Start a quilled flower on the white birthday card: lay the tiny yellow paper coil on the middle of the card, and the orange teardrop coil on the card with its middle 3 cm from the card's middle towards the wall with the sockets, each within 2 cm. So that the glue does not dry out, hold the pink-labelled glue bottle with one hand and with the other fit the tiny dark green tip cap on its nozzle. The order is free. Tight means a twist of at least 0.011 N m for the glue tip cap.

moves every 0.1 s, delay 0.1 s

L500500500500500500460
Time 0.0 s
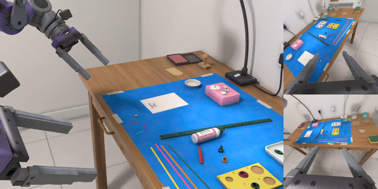C527 R478571347561554558550531419080e358496358 L468594471572562468450514415080e381498422

L505507503500498502460
L512518508500495505460
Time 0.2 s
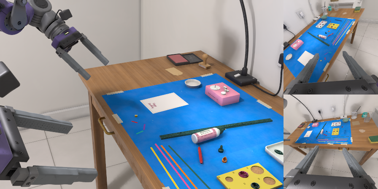C527 R478571347561554558550531419080e358496358 L469595472571563469451514414079e381498424

L520529514499491508500
L526537518499488510460
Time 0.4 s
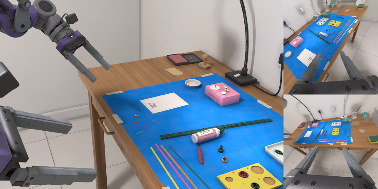C527 R478571347561554558550531419080e358496358 L475603476569568475458509410043e386497431

L528541520500487512472
L528542520500487512500
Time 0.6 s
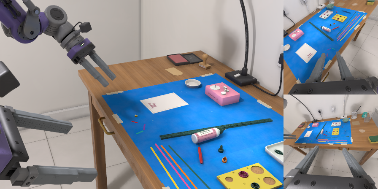C527 R478571347561554558550531419080e358496358 L480610479566573480464506407023e395497440

L528542520500487512500
L528542520500487512500
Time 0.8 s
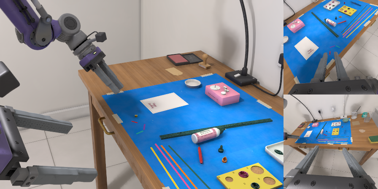C527 R478571347561554558550531419080e358496358 L486620483561578486473503404022e405499448

L524537517500488511500
L519529514500490509500
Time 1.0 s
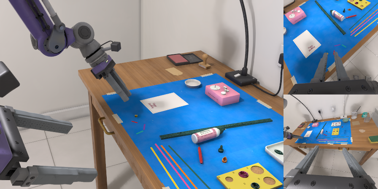C527 R478571347561554558550531419080e358496358 L492628487555583491482501402022e415503454

L512518509500494506500
hold
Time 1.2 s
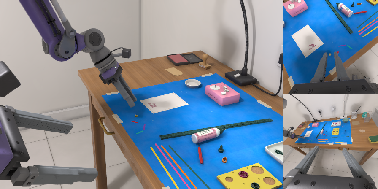C527 R478571347561554558550531419080e358496358 L495633490551586493487500401022e419505456

L500501500
hold
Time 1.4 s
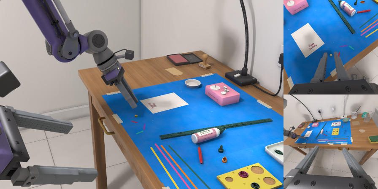C527 R478571347561554558550531419080e358496358 L495633490551586493487500401022e420505456

hold
L502505500
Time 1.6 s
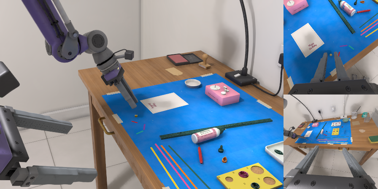C527 R478571347561554558550531419080e358496358 L495633490551586493487500401022e420505456

L504513500
L505518500
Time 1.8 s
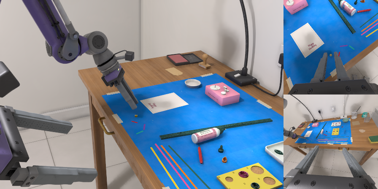C527 R478571347561554558550531419080e358496358 L496636490551586494487500401022e422507458

L504518500
L502515500
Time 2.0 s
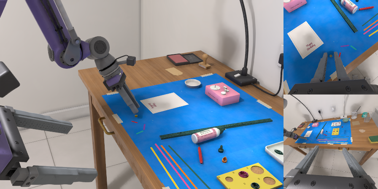C527 R478571347561554558550531419080e358496358 L497640490551586493487500401022e426510460

L501512500
L500507500
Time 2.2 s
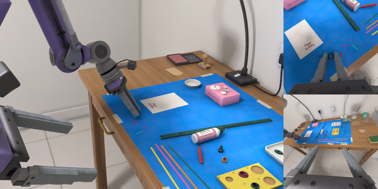C527 R478571347561554558550531419080e358496358 L497643490551586494487500401022e428512462

hold
hold
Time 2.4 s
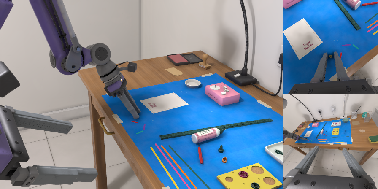C527 R478571347561554558550531419080e358496358 L497643490551586493487500401022e429512462

L500500500500500500497
L500500500500500500496
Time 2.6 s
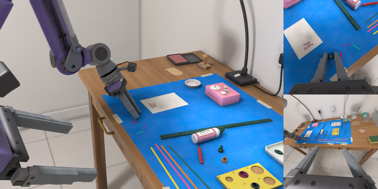C527 R478571347561554558550531419080e358496358 L497643490551586494487500401020e429512462

hold
L500500500500500500497
